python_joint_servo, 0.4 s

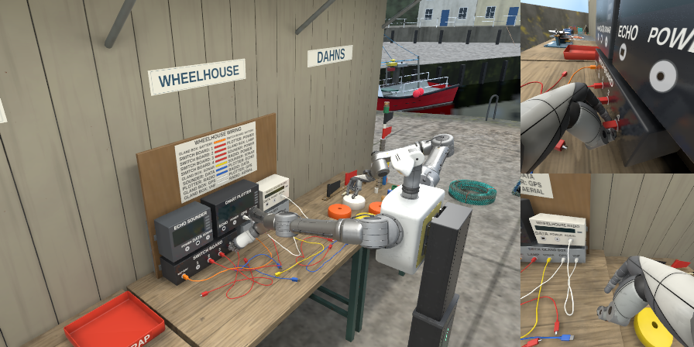R joints 117 110 -124 131 -116 41 -90, 488 -356 250, 18 38 -91, 90 -43 0, 16, tips 15 28 134, 16 73 135, 7 47 80, -11 44 71. L joints 76 23 -87 38 -140 71 -26, 864 234 46, 64 3 -77, 4 -100 0, 5, tips 16 -35 134, 17 -64 135, 7 -49 67, -11 -47 60. Torso joints 781. Base. Camera -370 1377 1168, 61 -69 -38, -75 -66 -3
right.servo_j([2.033, 1.917, -2.167, 2.282, -2.032, 0.713, -1.575])
right.gripper.move(0.016)
right.move_thumb(0.015, 0.028, 0.134)
right.move_index(0.016, 0.073, 0.135)
right.move_middle(0.007, 0.047, 0.080)
right.move_ring(-0.011, 0.044, 0.071)
left.servo_j([1.328, 0.401, -1.520, 0.660, -2.439, 1.247, -0.453])
left.gripper.move(0.005)
left.move_thumb(0.016, -0.035, 0.134)
left.move_index(0.017, -0.064, 0.135)
left.move_middle(0.007, -0.049, 0.067)
left.move_ring(-0.011, -0.047, 0.060)
torso.move(0.781)
base.move(0.000, 0.000, 0.000)

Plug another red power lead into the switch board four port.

right.servo_j([2.034, 1.919, -2.167, 2.283, -2.032, 0.714, -1.576])
right.move_thumb(0.015, 0.027, 0.134)
right.move_index(0.016, 0.074, 0.135)
left.servo_j([1.327, 0.470, -1.550, 0.822, -2.447, 1.280, -0.388])
left.gripper.move(0.004)
left.move_thumb(0.016, -0.038, 0.133)
left.move_index(0.018, -0.060, 0.134)
left.move_middle(0.007, -0.047, 0.079)
left.move_ring(-0.011, -0.043, 0.071)
